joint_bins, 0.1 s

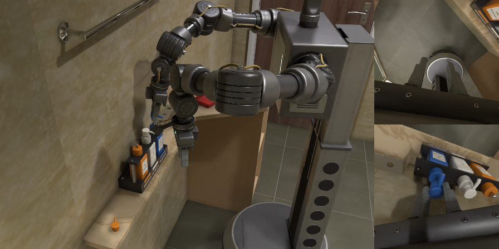R joints 103 -19 -108 57 -72 12 151, 583 113 1011, 20 5 -98, -29 96 -1, 25. L joints 118 51 -122 120 -73 10 -10, 448 363 1011, 0 0 -100, 25 -97 0, 37. Torso joints 767. Base. Camera 355 1272 1743, 7 -83 -55, -100 -9 0

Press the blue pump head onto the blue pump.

128 127 127 126 128 129 127 28 128 129 128 128 128 128 127 85 128 128 128 128
